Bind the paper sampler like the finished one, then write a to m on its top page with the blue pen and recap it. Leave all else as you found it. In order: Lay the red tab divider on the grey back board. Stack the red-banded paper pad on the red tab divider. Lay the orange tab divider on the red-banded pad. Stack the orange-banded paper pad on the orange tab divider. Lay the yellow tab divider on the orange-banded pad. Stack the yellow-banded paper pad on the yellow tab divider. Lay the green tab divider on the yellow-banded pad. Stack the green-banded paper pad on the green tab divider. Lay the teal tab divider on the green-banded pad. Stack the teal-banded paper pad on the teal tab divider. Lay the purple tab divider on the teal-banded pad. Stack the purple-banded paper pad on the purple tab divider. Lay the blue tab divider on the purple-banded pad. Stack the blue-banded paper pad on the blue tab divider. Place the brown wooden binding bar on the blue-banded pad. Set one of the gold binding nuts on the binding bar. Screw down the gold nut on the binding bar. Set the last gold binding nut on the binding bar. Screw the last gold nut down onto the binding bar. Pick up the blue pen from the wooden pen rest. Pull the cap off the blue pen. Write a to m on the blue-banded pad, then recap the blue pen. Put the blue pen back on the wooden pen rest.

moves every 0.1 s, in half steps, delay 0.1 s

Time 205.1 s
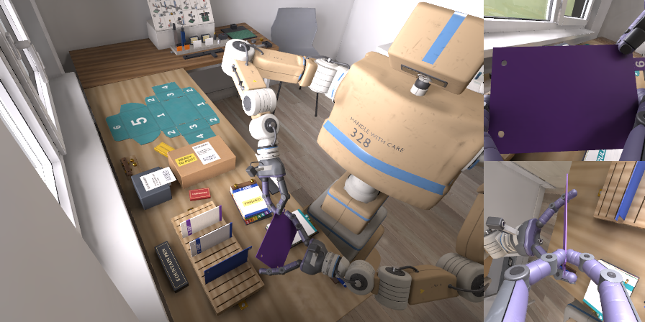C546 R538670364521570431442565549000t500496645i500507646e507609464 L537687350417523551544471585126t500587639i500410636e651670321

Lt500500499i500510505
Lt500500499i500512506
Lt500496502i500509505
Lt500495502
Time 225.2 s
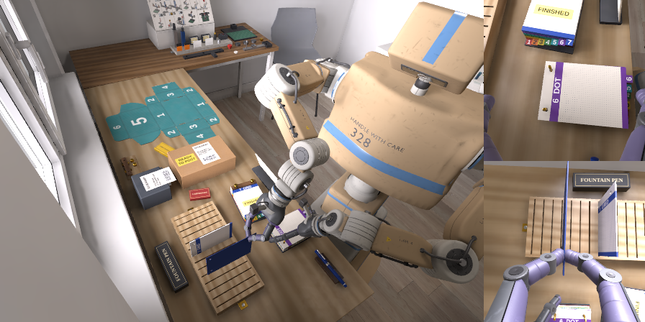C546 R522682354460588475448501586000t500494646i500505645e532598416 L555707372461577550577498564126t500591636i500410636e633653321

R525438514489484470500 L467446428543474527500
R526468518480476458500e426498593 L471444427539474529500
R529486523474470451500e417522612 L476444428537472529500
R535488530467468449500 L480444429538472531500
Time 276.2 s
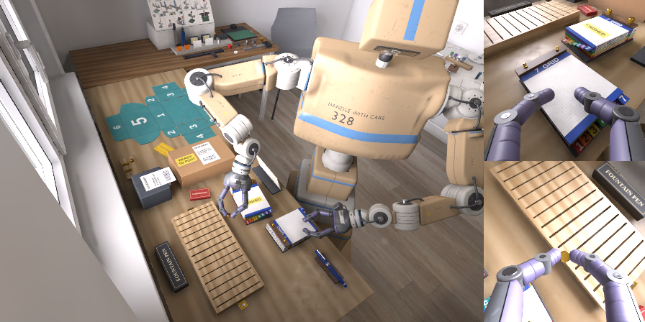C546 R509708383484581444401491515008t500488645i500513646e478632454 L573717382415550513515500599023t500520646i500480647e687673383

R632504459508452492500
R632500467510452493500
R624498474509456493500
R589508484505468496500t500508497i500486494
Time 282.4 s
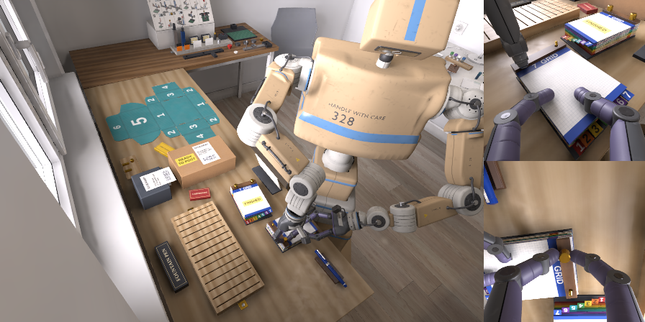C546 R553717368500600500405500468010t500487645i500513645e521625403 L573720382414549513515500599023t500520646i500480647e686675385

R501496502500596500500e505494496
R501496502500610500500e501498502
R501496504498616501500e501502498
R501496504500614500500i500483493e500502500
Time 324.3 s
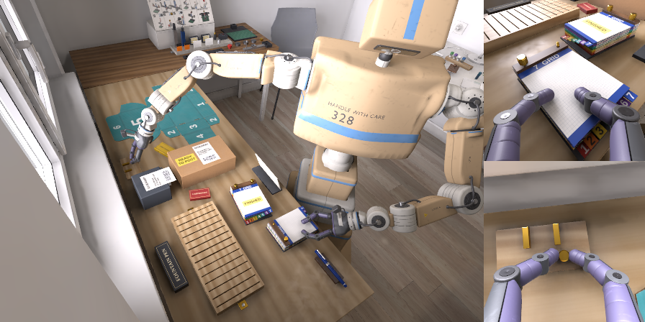C546 R402726459454587482463500593010t500486645i500512646e476628484 L572720382414549513515499599024t500520646i500480647e686674385

R502494501
R502484501t500504499
R502468499
R504450499e505482534
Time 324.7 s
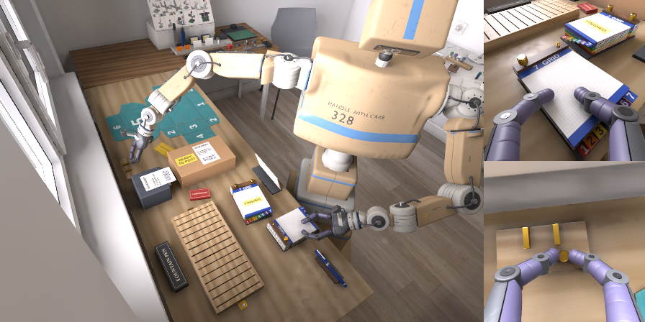C546 R402724459454587482463500593010t500486645i500512646e477627487 L572720382414549513515499599024t500520646i500480647e686674385

R507438490496502501500e508476535 Lt500501500e494500502
R518436460490506507500t500505498i500493498
R529438424480512512500t500507498i500491497
R542436403473514516500t500505498i500493498 Lt500501500
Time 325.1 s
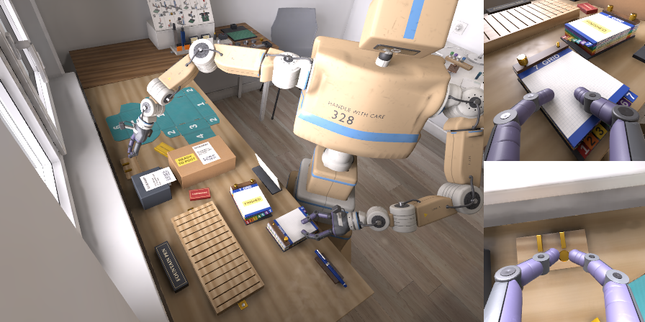C546 R403713455451585480465502594010t500486645i500513646e478623493 L572720382414549513515499599024t500520646i500480647e686674385

R554438402470512521500t500506498i500491497
R564446403470510521500t500507497i500489496
R574456400472508520500t500508497i500487495
R583472402478506519500t500509496i500486494 L505510503
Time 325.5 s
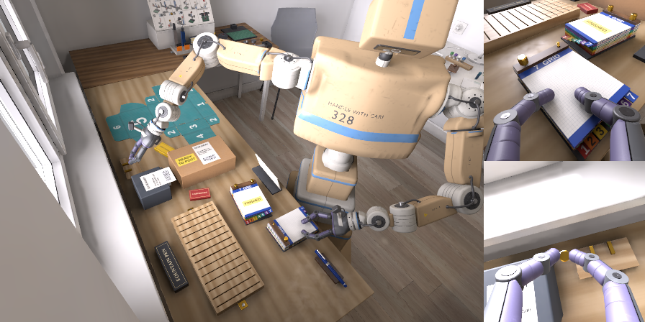C546 R414700434438572469473518595009t500487645i500513646e481621499 L572720382414549513515500599024t500521646i500480646e686674385

R592486404480504516500t500511495i500484493
R597496409485502513500t500509496i500487494
R597502415488498508500t500510496i500485493
R600510418493492504500t500506498i500490496
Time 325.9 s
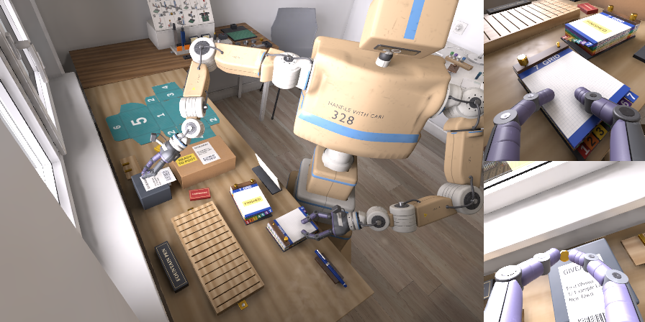C546 R436697410429558461473530592009t500487645i500512646e477624486 L572720382414549513515500599024t500521646i500480646e686674385

R599518423496488501500t500503499i500494498
R604524425499480498500e493520421
R603530432503472497500t500504498
R604532440506464498500
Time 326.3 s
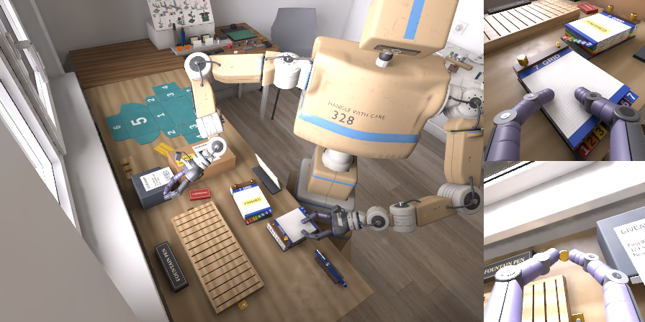C546 R455701395433557453465532588010t500486646i500513646e475628474 L572720382414549513515500599024t500521646i500480646e686674385

R607538445510454497500t500505498i500493497
R611534450514444498500t500506498i500491497 Li500499501
R611530459518438497500t500508497i500489496
R616526470522432498500t500509497i500488495e503496472
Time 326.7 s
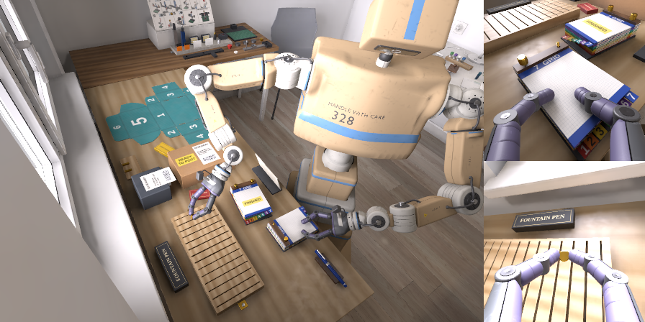C546 R479709382451562438439526574010t500486645i500512646e476632463 L572720382414549513515500599024t500521646i500480646e686674385

R617518482523428500500t500510496i500486494e503488472
R621508493525426501500t500510496i500484493
R619500504526428503500
R621492516523430508500t500511496i500483493
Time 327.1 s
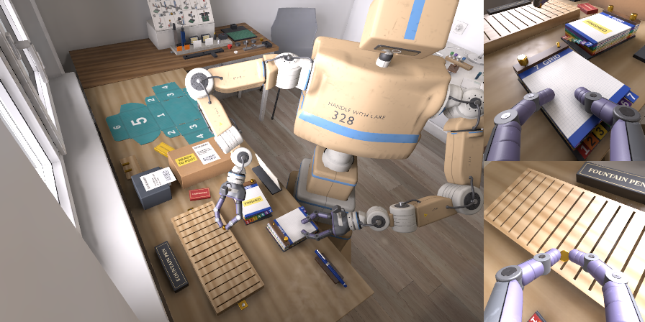C546 R505714377485573433409516537008t500487645i500512646e477630456 L572720382414549513515500599024t500521646i500480647e686674385

R620484527522430513500
R618476536519428516500 Li500498501
R609476540517432516500e524470431
R578490534511452511500e523476442
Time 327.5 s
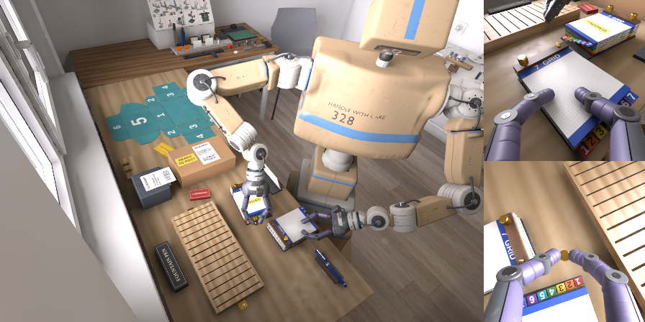C546 R532712383511583445401505487008t500488646i500512646e480626446 L572720382414549513515500599024t500521646i500480647e686674385

R541506520506474507500e516494467
R517508510t500509496i500486494
R505502505502496499500t500505498i500491497
Rt500504498i500493497
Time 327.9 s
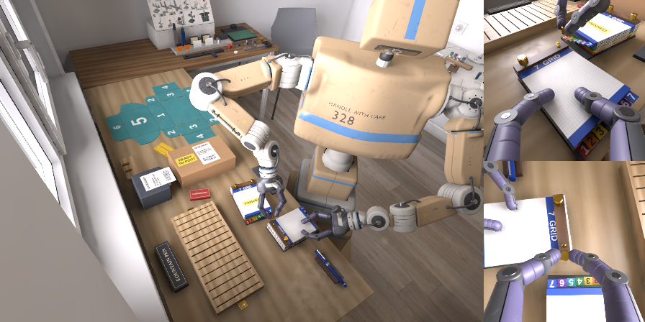C546 R543712388518586453407500464009t500487646i500512646e483624437 L572720382414549513515500599024t500521646i500480647e686674385

hold
R501498498
R504500491 Lt500500501
R508504483
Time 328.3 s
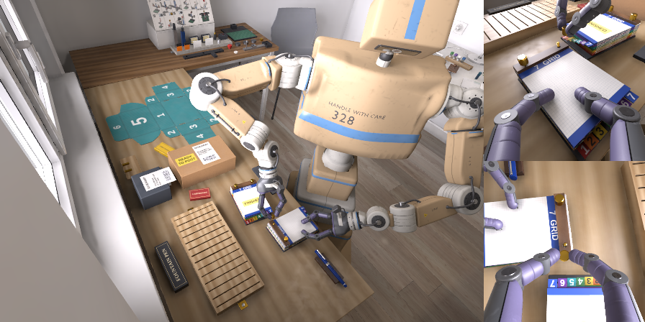C546 R543712388519587454407501463010t500487646i500513646e483624438 L572720382414549513515500599024t500521646i500480647e686674385

R508508483
R507508488 L504510501i500498500
R505504495
R502500499 Lt500501500
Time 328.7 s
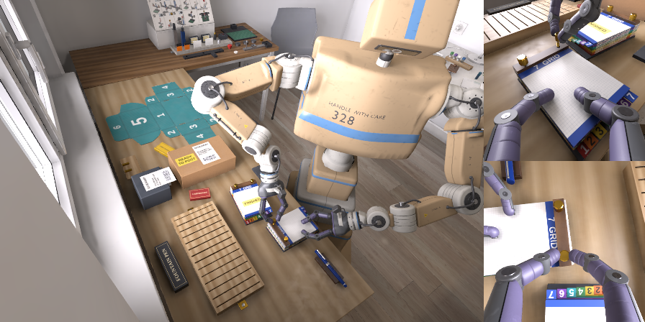C546 R544714385519587454407501463010t500487646i500513646e485625434 L572720382414549513515500599023t500520646i500480647e686674385

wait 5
R501498502
hold
hold
hold
hold
R501502502 Lt500502500i500499501
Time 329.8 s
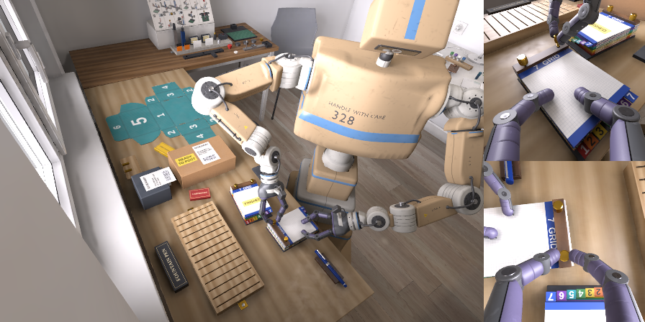C546 R544715385519587454407501463010t500487646i500513646e485626434 L572720382414549513515499599024t500520646i500480646e686674385

R501504502
R501506502
R502506501 Lt500501501
R502506501 L505508503i500498501
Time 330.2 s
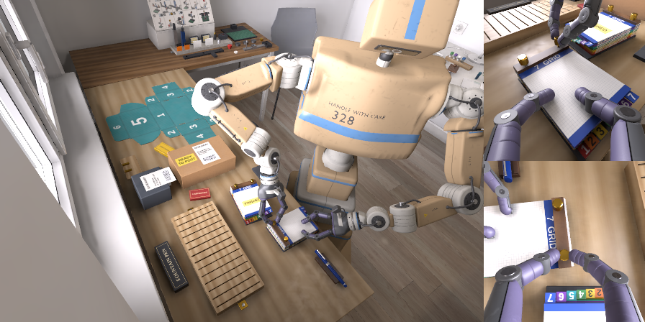C546 R544716384519587454407501463009t500487646i500513646e485627434 L572720382414549513515500599024t500521646i500481646e686674385

R501496502t500507497i500490496
Rt500507497 Li500498501
hold
hold
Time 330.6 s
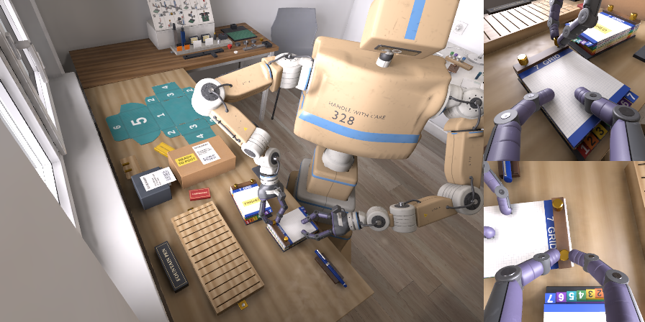C546 R544716384519587454407501463009t500487645i500512646e485627434 L572720382414549513515500599024t500521646i500480647e686674385

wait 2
Rt500506498i500492497
Rt500502499i500497499
Rt500499500i500501500
Rt500498500i500502500
Ri500502500 Lt500501500
hold
R502498501502500501500 Li500497500
R506498498524500510500
R506500492549500520500t500499500i500501500
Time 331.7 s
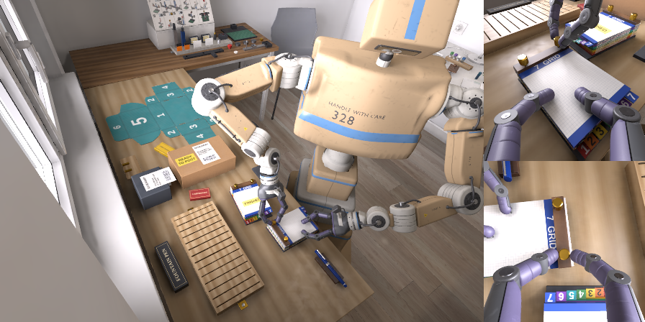C546 R544716385519587454407501463014t500484646i500515646e485626434 L572720382414549513515500599024t500521646i500480647e686674385

R503498489562500528500 Lt500501501i500498501
R504496493562498528500 L504510501
R505492496541470522500
R504494501515440510500t500503500i500497500
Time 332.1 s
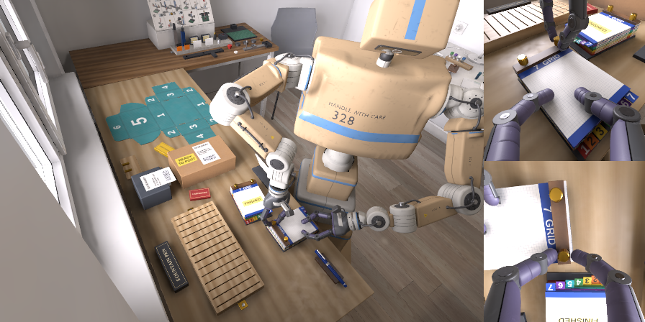C546 R544717384503600492408500462016t500484646i500516646e504617413 L572720382414549513515500599024t500520646i500480646e686674385

R501496502503452503500t500502499i500496499
R499498502500484500500t500502500i500497500
R501498502500502500500t500502499i500495498
R501498502500510500500t500507498i500489496
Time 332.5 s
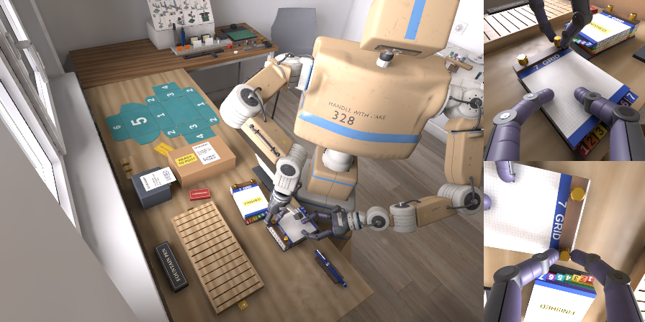C546 R545717384499600499423499437012t500485645i500514646e509615410 L572720382414549513515500599024t500520646i500480646e686674385

R501498502500544500500t500511495i500482492
R501498502500582500500 Li500498501
R502498501500604500500t500511495i500482492e498514501
R502496499500614500500t500511496
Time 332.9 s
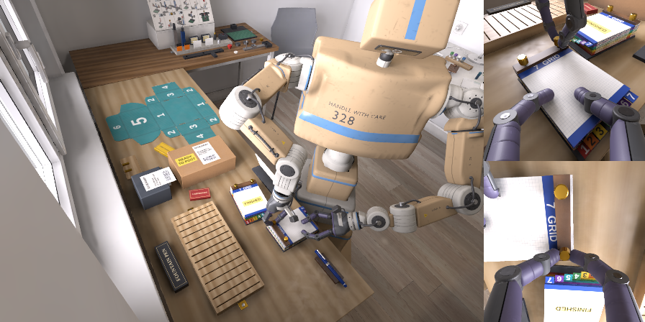C546 R545717384499600500406499465009t500487645i500512646e509617410 L572720382414549513515500599024t500520646i500480646e686674385

R500496500500616500500
R501498502500614500500
R501498502501614502500i500484493
R500498500501618502500
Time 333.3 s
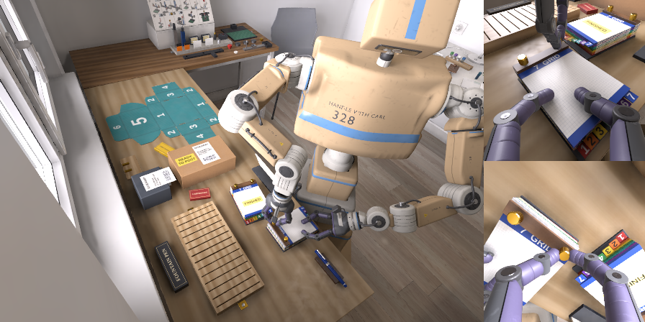C546 R545717384500600501418499557008t500487645i500512646e507622411 L572720382414549513515500599024t500520646i500480647e686674385

R499498502498616501500t500510496i500486494e495512504 Lt500502501
R499498502498614501500t500509496i500487494e498496501
R499498502500612500500i500487495
R499498502502616501500t500509496i500488495e499506502
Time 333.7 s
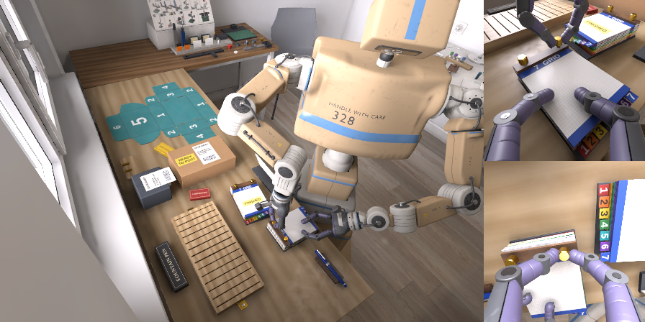C546 R545717384500600500480500598009t500487645i500512646e506623411 L572720382414549513515500599024t500520646i500480647e686674385

R499498502502616501500e502498499 Li500498501
R499498504501616502500
R499498504500616500500e498502501
R499498504500614500500e500496500 Lt500502500
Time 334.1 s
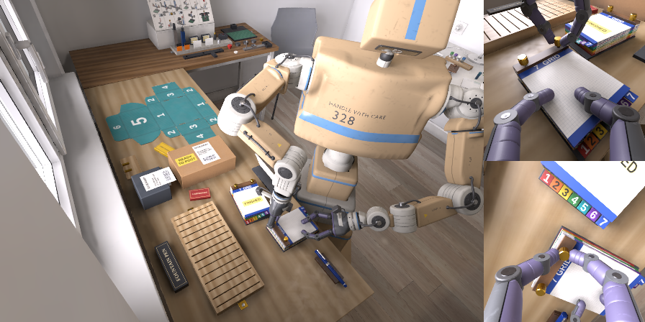C546 R545717384500600501562499578009t500487645i500512646e506624411 L572720382414549513515500599024t500520646i500480647e686674385

R499498504500614500500
R499498504500614500500e500504500 L503508503
R499498504500614500500e503496497
R501498504500616500500 L505510503
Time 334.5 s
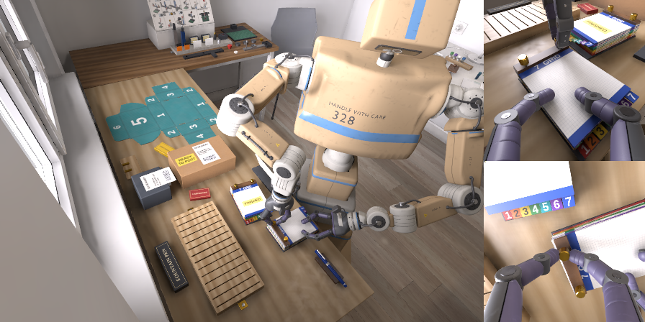C546 R545717383501600500600499504009t500487645i500512646e505624412 L572720382414549513515500599024t500521646i500480647e686674385

R502498506500616500500e503500497 Lt500501501
R501498504500618500500
R501498504502616499500e503500497
R501498504502614499500e503494497
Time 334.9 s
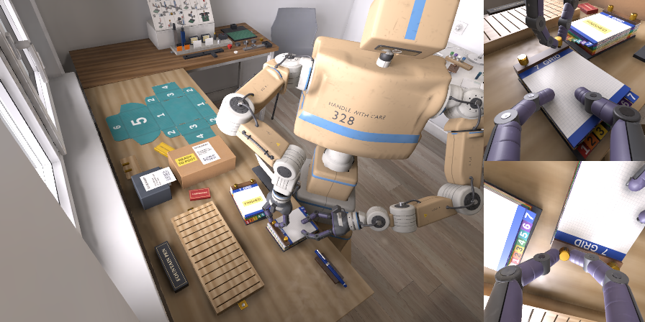C546 R544717384500600499567499426009t500487645i500512646e505624412 L572720382414549513515500599024t500521646i500480647e686674385

R503498503500614500500
R503498503500610500500t500509496i500486494
R503498503500572500500
Lt500501500
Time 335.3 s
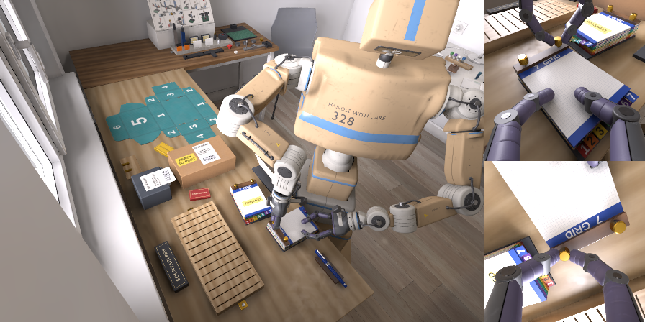C546 R544717384500600500489500401009t500487645i500513646e505625412 L572720382414549513515500599024t500520646i500480647e686675385

R502498501500504500500 Li500497500
hold
Rt500508497i500488495
R502498501500496500500t500503499i500495499
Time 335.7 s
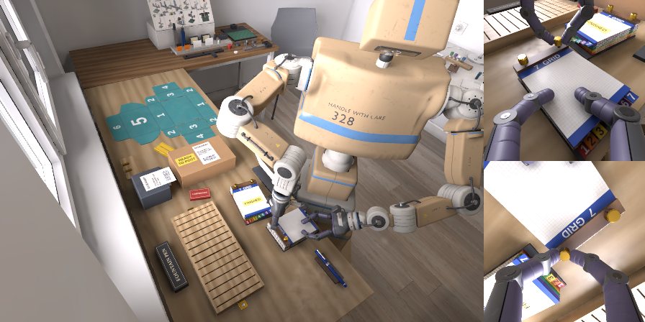C546 R544717384500600500476500403009t500487645i500513646e505626412 L572720382414549513515500599024t500520646i500480646e686675385

R502498501500488500500t500499500i500501500e502494499
R502496501500454500500t500498500i500502500 Li500498501
R501498502500414500500
R501498502500394500500e503480497 Lt500501501
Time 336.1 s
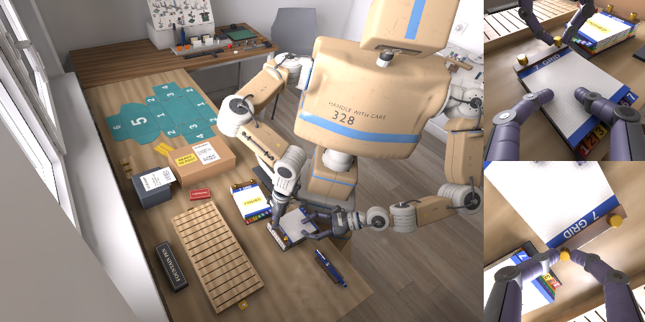C546 R545717384500600500493500400012t500486645i500514646e506625412 L572720382414549513515500599024t500520646i500480646e686674385

R501496502499386498500
R501496502499384498500
R501498502500382500500
R501498502500382500500e512482490 Lt500502501
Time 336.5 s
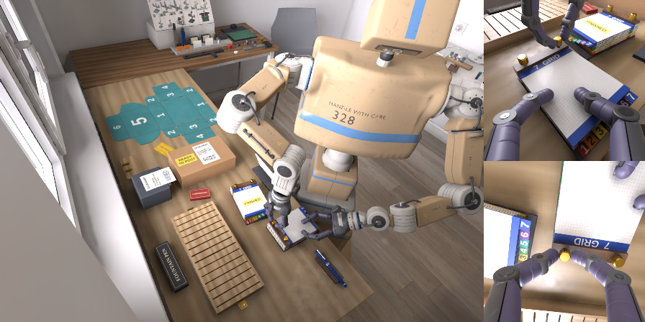C546 R545717384501600500569499427014t500485645i500515646e506621411 L573720382414549513515500599024t500520646i500479647e686674385

R500498500500382500500 Li500499501
R501498502500382500500
R501498502500382500500
R501496502500382500500e512478492
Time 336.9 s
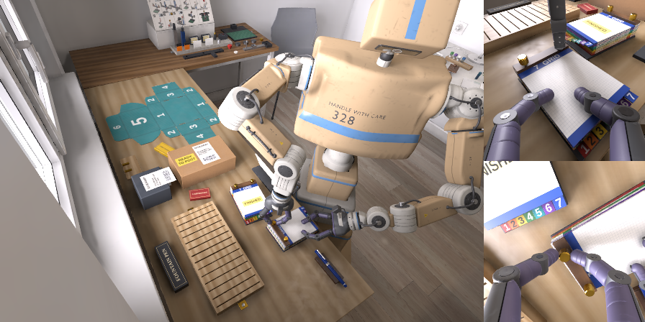C546 R545717384501600500600499507014t500485645i500515646e508617410 L573720382414549513515500599024t500520646i500480647e686674385

R500496500500384500500
R501498502500384500500
R502498501499382498500
R502496501499386498500
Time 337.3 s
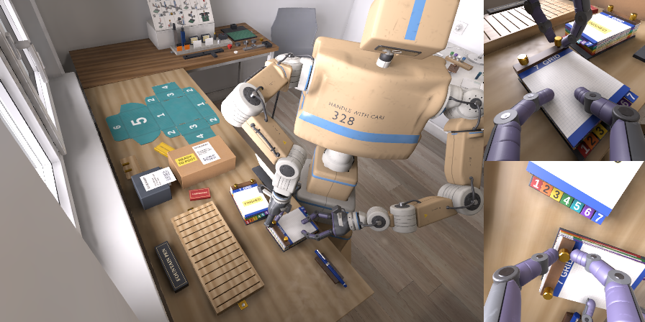C546 R544717384500600501557499582014t500485645i500515646e510613409 L573720382414549513515500599024t500520646i500480647e686674385

R501498502500386500500e503500497 Lt500502500
R501498502500382500500e498504499
R501498502500382500500e498504499 L503508503
R501498502498382501500
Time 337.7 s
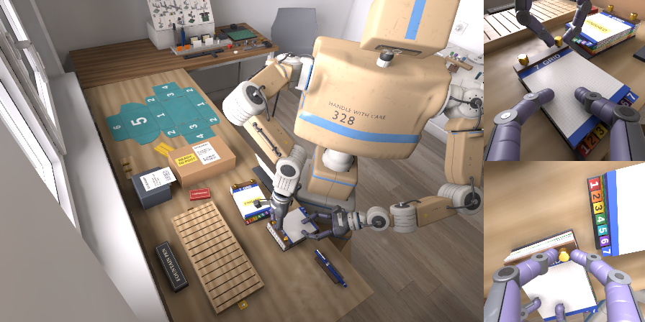C546 R545717384500600501475499597014t500485645i500515646e511612409 L572720382414549513515500599024t500521646i500480647e686674385

R501498502498384501500e504500499 L503510503
R501496502500382500500e500504500 Le496500499
R501496502500382500500
R500498500500384500500e498502499 Lt500501501
